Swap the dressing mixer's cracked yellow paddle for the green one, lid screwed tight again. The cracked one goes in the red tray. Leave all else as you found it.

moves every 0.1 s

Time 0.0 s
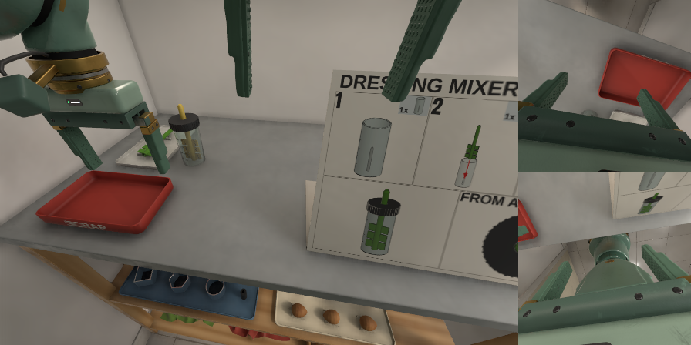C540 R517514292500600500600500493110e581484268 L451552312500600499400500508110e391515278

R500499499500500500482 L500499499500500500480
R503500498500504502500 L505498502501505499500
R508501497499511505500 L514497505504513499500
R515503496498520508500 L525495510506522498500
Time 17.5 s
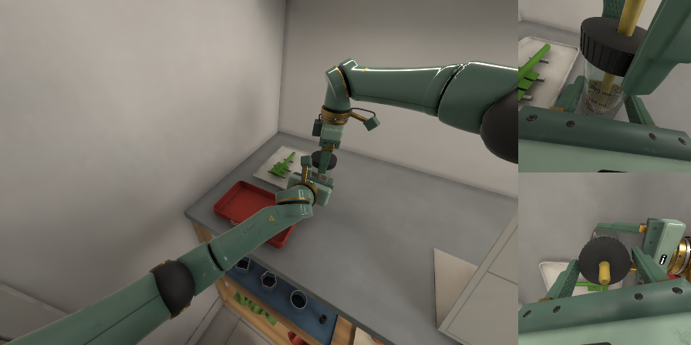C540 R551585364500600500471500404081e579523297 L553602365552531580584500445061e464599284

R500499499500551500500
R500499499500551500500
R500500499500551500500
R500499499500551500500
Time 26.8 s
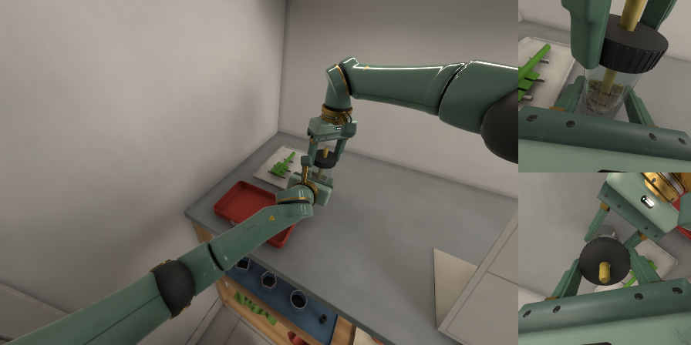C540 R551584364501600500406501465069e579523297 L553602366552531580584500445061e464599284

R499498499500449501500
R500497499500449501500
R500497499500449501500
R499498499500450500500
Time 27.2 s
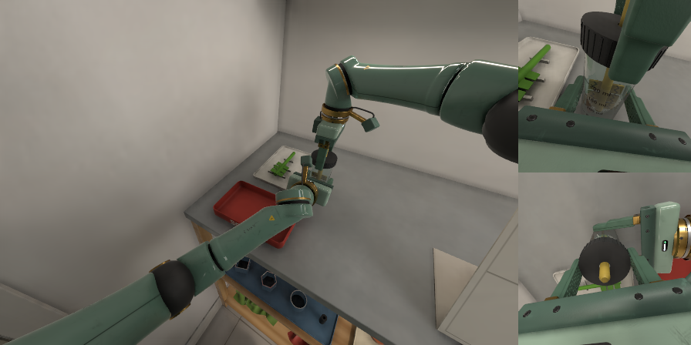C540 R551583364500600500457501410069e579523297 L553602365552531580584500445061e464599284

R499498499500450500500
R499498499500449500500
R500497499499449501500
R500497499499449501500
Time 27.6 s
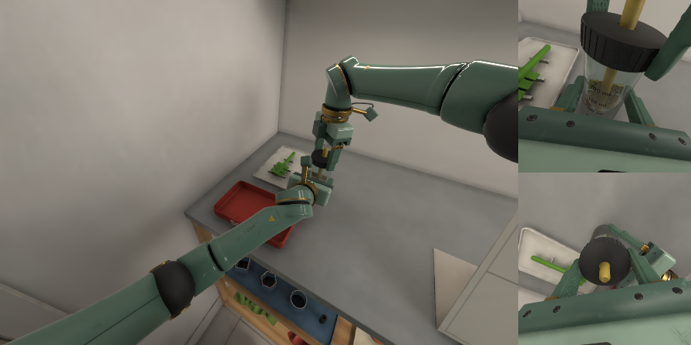C540 R551583364501600500530500405069e579523297 L553602365552531580584500445061e464599284

R499497499500449500500
R499497499500449500500
R500499499500460500500
R500500500499481500500
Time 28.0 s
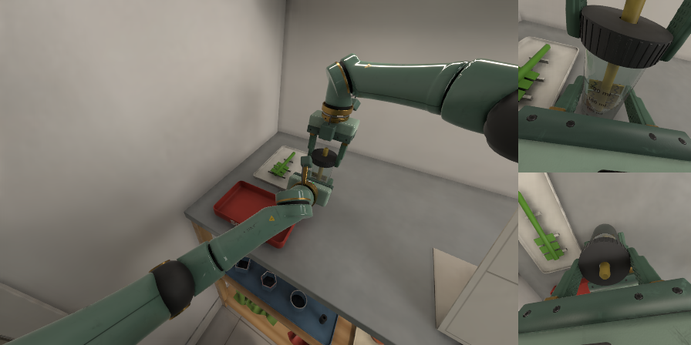C540 R551583364500600501585500447069e580523297 L553602365552531580584500445061e464599284

hold
R499499499500500500500
R500499499
hold
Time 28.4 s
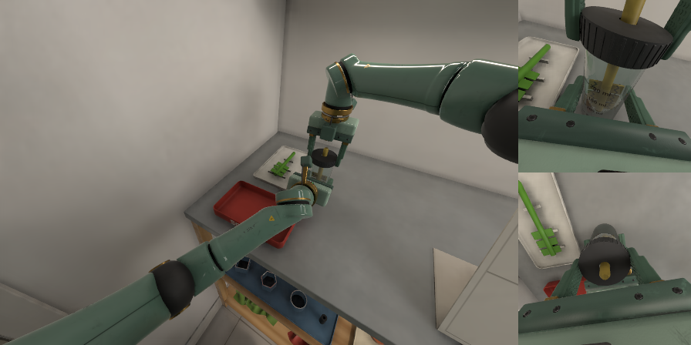C540 R551583364500600500587500450069e579523297 L553602365552531580584500445061e464599284

R500496499
R500489499
R500481500
R500474500
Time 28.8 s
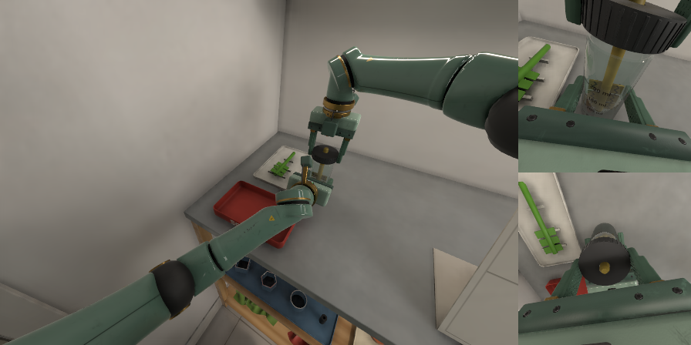C540 R551578364500600500587500450069e578521297 L553602365552531580584500445061e464599284

R500469499
R501468497501499500500
R505467494503498501500 L500499499500500500521
R510465489506497503500
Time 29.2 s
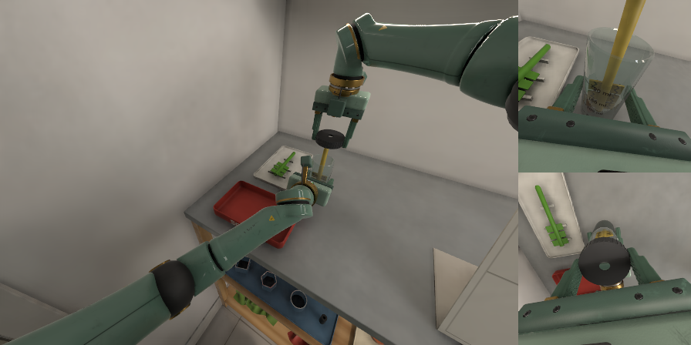C540 R552565363500600502588502452069e579514294 L553602365552531580584500445079e464599284

R515463484509496506500
R518462479511495507500e549474468
R520462476512494507500 L499496499
R520461475512494507500 L498491497501501499500
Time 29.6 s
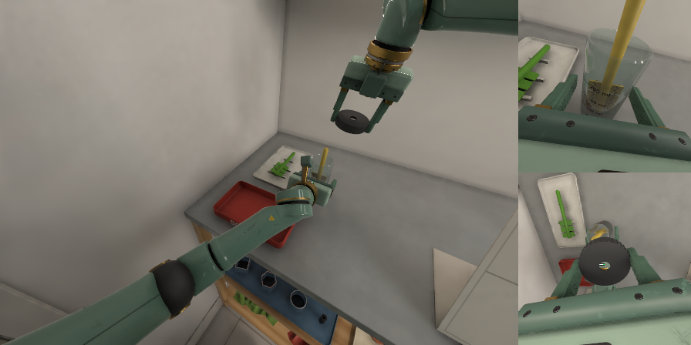C540 R558551356491598516590515458069e599504281 L553602365552531579584500445082e464599284

R520462476512494507500 L496481495503503498500e493503500
R520462477513494507500 L494470492504504497500
R518466479512495506500 L492462490505505496500
R515473483509496504500 L491457489506505496500
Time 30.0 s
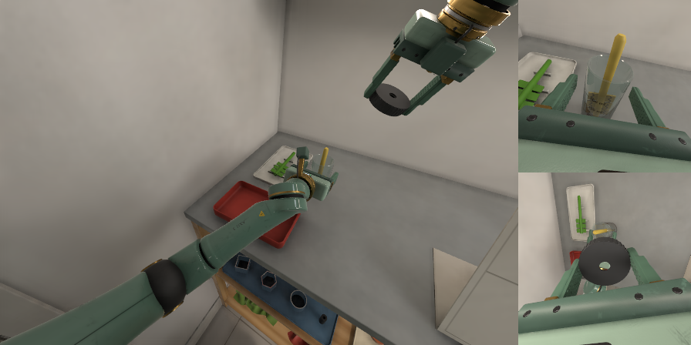C540 R568534345478591535590532472069e616502266 L550590362558525578580500441082e459599285

R509483490505497502500 L492460490505505496500
R503492496 L493468492504504497500
L495479495
L498490497501501499500
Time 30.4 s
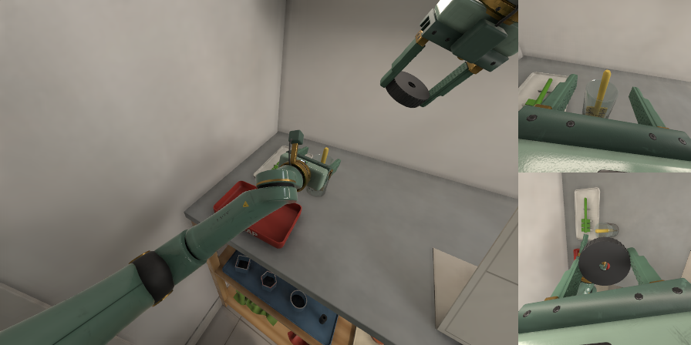C540 R570529343476589538591535476069e619502262 L547576359563518576577500436082e454597288

hold
hold
L500500500
hold
hold
L500499500
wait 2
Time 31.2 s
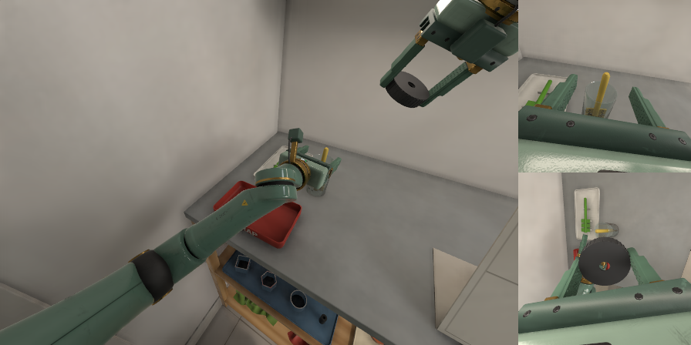C540 R570529343476589538591535476069e619502262 L547576359563517576577500436082e454597289

hold
L502500503500500500460
L505501506500500500460
L508502508500500500462
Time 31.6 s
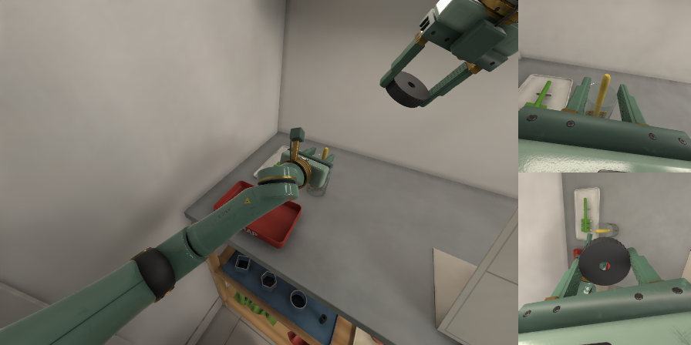C540 R570529343476589538591535476069e619502262 L549576360563517576577500436043e455596289

L509502509
L508501508
L505501506
L503500503
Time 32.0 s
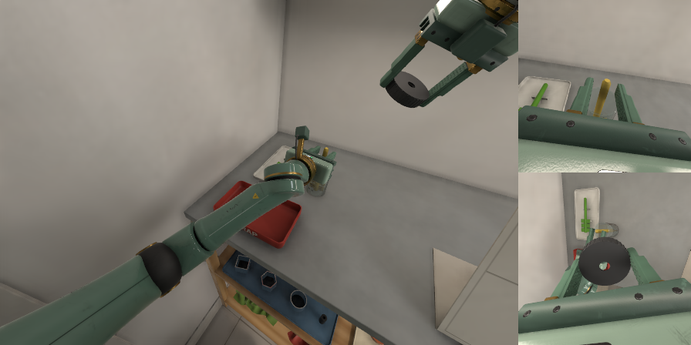C540 R570529343476589538591535476069e619502262 L552577364563517576577500436035e458594291

hold
hold
L499500500500500500465
L499500500
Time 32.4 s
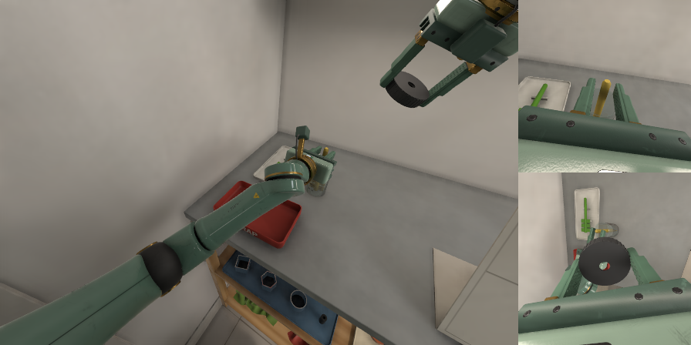C540 R570529343476589538591535476069e619502262 L552577364563517576577500436029e458594291

hold
L500499499
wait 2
L500489499e503498501
L500477499e504493504
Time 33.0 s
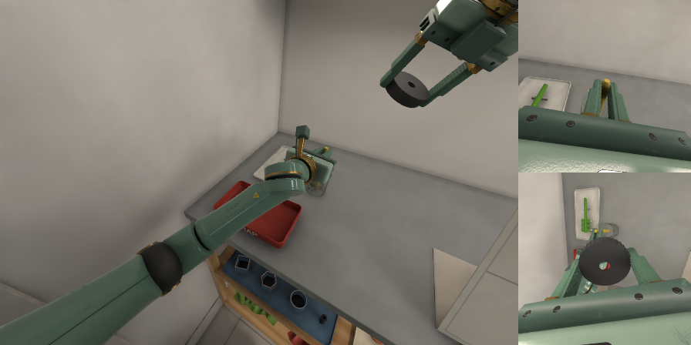C540 R570529343476589538591535476069e619502262 L552576364563517576577500436012e458593291

L500465499e505486509
L500458499e506482512
L500455499e508480513
L500454499e509478512
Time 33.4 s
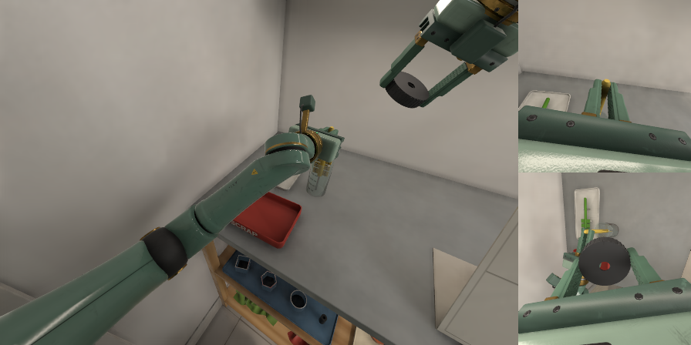C540 R570529343476589538591535476069e619502262 L552562364563517576577500436012e461586296

L499453498e509476511
L496455498498500499500e508476511
L486462497491499496500e506481508
L475469496484497493500
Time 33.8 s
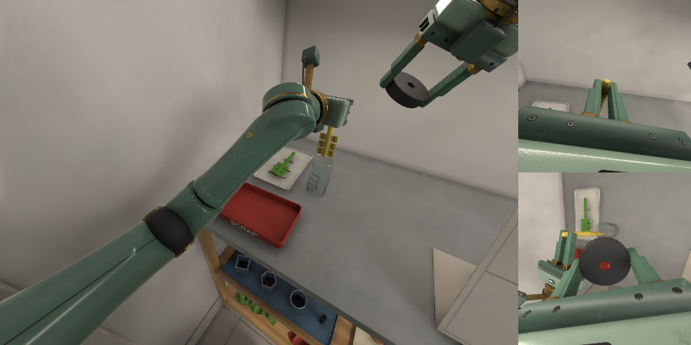C540 R570529343476589538591535476069e619502262 L551543364563519575577497436012e464577300

L463475493476494490500
L455483492471492489500
L455498493471491490500
L460513494472490491500
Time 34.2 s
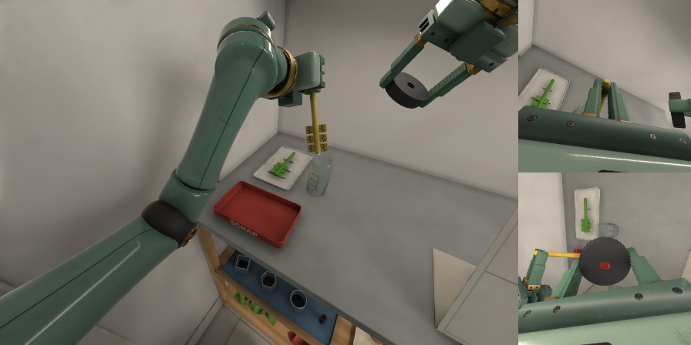C540 R570529343476589538591535476069e619503262 L534534361561536571579464450012e465574302

L466531496475490494500e500515494
L471545497479490497500e498523489
L473552497480489498500e496527487
L474552496480487497500e495527485
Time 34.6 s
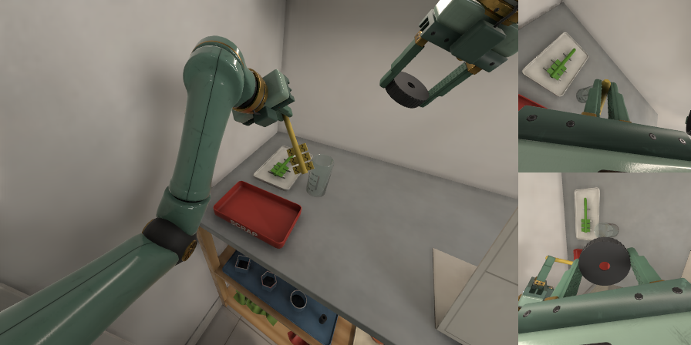C540 R570529343476589538591535476069e619502262 L520548359555553564580445477012e464582297

L474552494480485495500e496528483
L473551491479483493500e498528479
L473548488478479490500e499529477
L473546486478476487500e491528478
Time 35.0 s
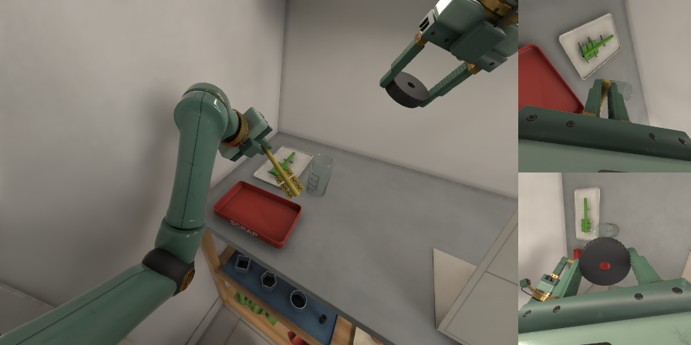C540 R570529343476589538591535476069e619502262 L508572355546568557573434519012e463594289

L472545484478474486500e490528475
L472545484479473486500e497526471
L476544485481475488500
L480542487484478490500
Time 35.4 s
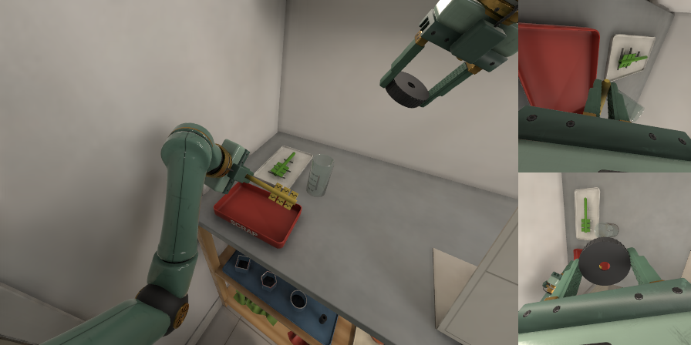C540 R570529343476589538591535476069e619502262 L497590349541575552543434561012e461606277

L486538492489485493500
L492533495495492497500
L497525498498497499500
L500516499
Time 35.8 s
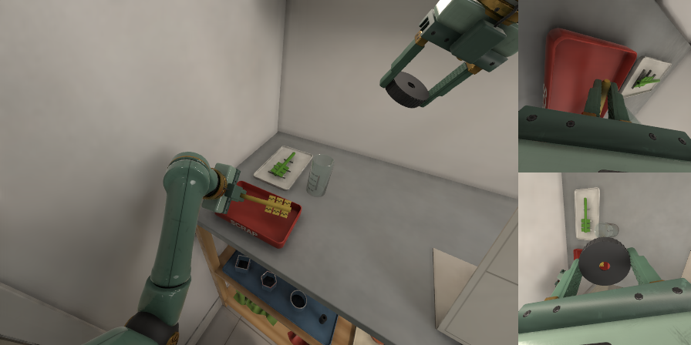C540 R570529343476589538591535476069e619502262 L493604347538578550529438573012e457612269

L500508499
L500503499
hold
hold
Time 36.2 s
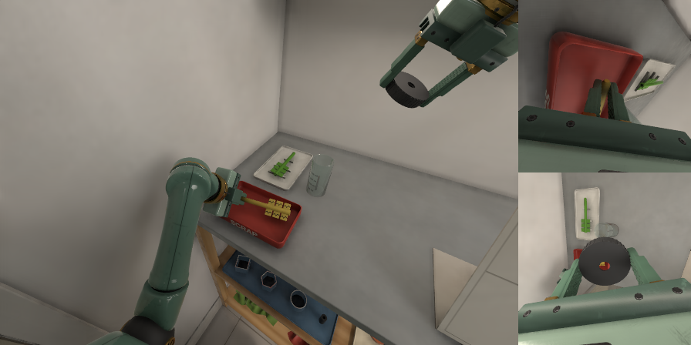C540 R570529343476589538591535476069e619502262 L493607347538578550529438573012e456613268

hold
L500501500
L500503500
L499505499
L499505499
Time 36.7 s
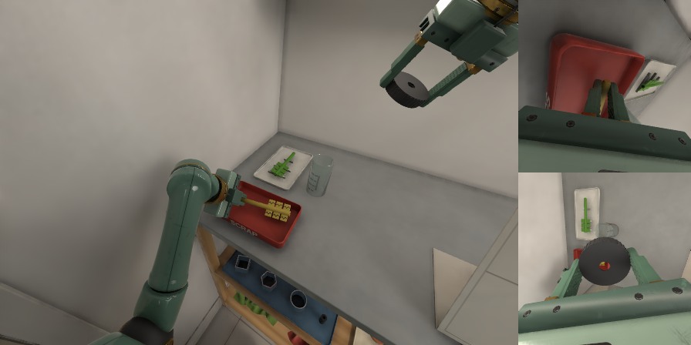C540 R570529343476589538591535476069e619502262 L493608347538578550529439573012e455613267

L500505499
L501504499
L500504500e502501497
L500504500
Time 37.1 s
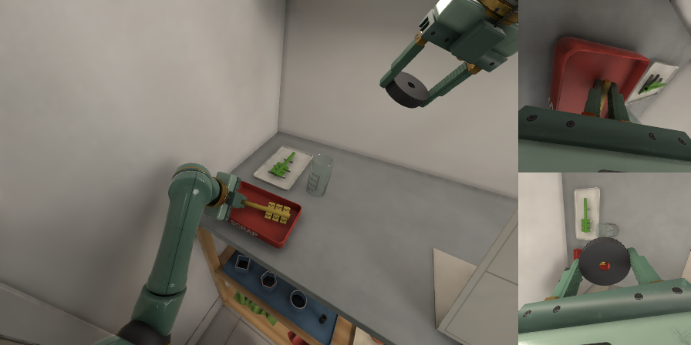C540 R570529343476589538591535476069e619502262 L493611347538578550529439573012e454614266

L500504499
L500499499
hold
L500500500
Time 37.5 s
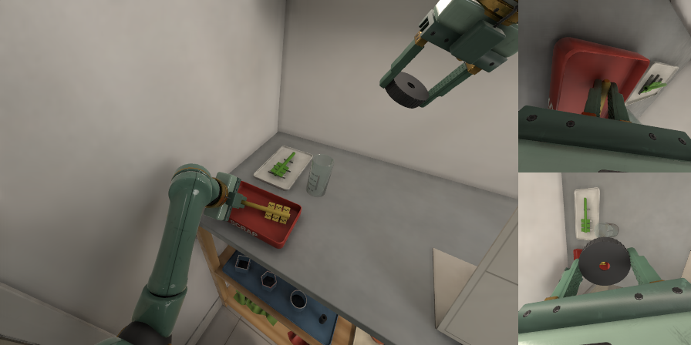C540 R570529343476589538591535476069e619502262 L493611346538578550529439573012e455614266

hold
hold
hold
L499498500
L499497500500500500510
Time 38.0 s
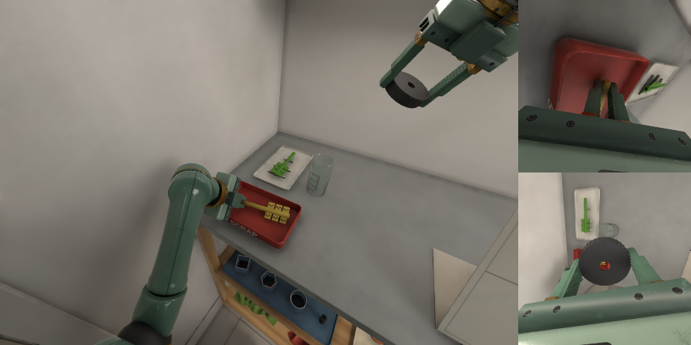C540 R570529343476589538591535476069e619502262 L492610347538578550529439573012e455614266

L500497499
L500497499500500500540
L500495500500500500540
L499498500499500501516
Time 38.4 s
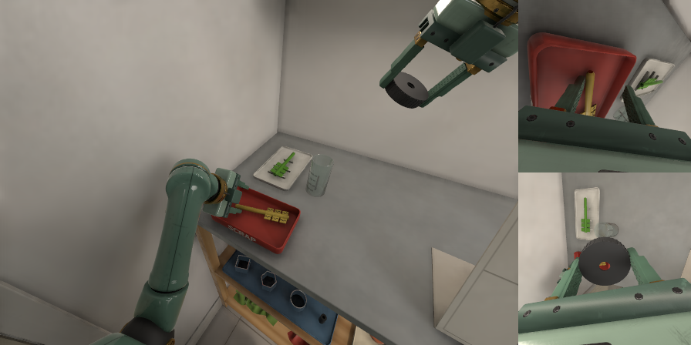C540 R570529343476589539591535476069e619503263 L492607347538577551529438573065e455613268

L499489501
L500475502
L503461504503501502500
L505454508507503505500e508480527
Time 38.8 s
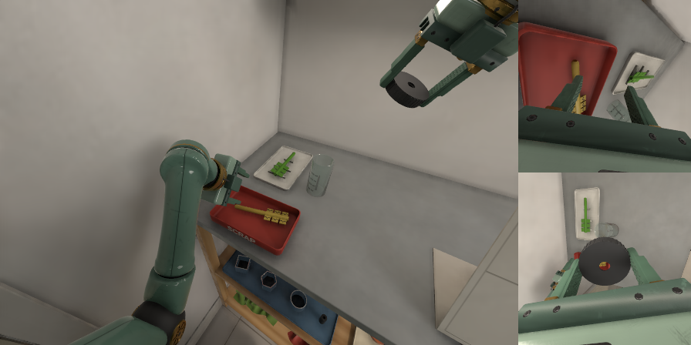C540 R570529343476589538591535476069e619502262 L493595348537577552531437571066e460609273

L507451514510504507500e498476533
L508450519513504509500e498473534
L509449521514505511500
L509448521514505512500
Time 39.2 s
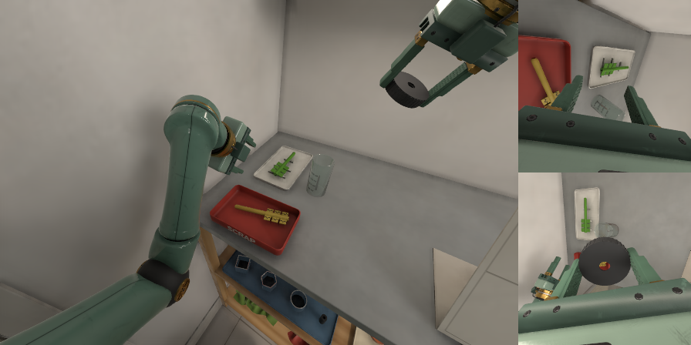C540 R570529343476589538591535476069e619502262 L497573356530571563546431556066e460597287

L509448521514504512500
L509450520513504512500
L507458516511504510500
L505468512509503508500
